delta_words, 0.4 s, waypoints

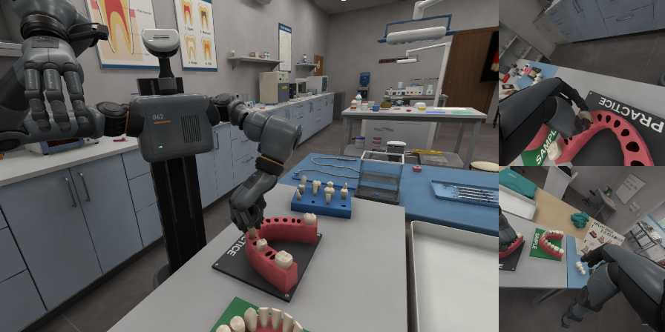R -301 45 413, 0 100 0, 49 0 -87, 96, tips 17 -13 122, 29 106 123, 6 107 125, -18 107 121. L -9 317 473, 12 99 2, 87 -11 48, 3, tips 16 -34 123, 25 -62 124, 6 -45 63, -14 -43 56. Base. Camera 410, -2 33 94, 100 5 0

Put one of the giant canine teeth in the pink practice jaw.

R right 0 L right 1 down 14 ccw 1 close 3t502491498i499509497m500500500r500500500 B500500500
